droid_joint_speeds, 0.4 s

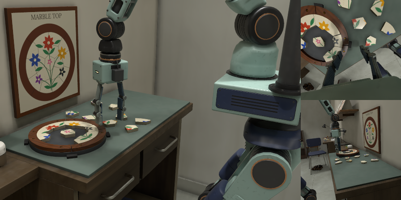R joints -35 38 -16 117 22 27 27, 431 157 84, 1 0 -100, -41 -91 -1, 69. Torso joints 368. Base. Camera -116 1009 468, 41 -86 -31, -90 -44 4

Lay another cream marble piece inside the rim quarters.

[0.44, -0.11, -0.07, 0.38, 0.29, -0.24, 0.06, 0.50, 0.000, 0.000, 0.000, 0.000]
